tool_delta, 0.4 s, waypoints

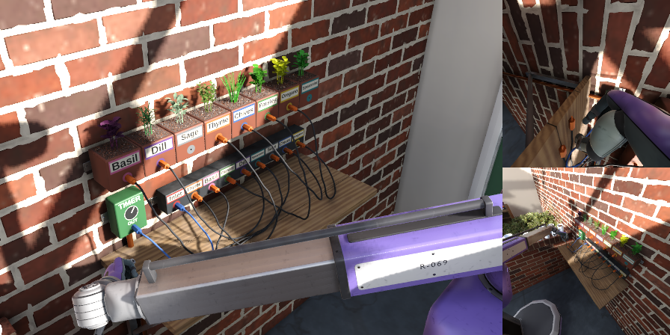R -252 830 825, 61 57 55, -69 3 73, 6, tips 15 30 122, 15 66 123, 6 36 87, -9 31 78, -18 32 70. Base. Camera 878, 0 53 85, 100 0 0

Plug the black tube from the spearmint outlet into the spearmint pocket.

R504522523497499497501t500500500i500500500m500500499r500499499l500500500 B500500500
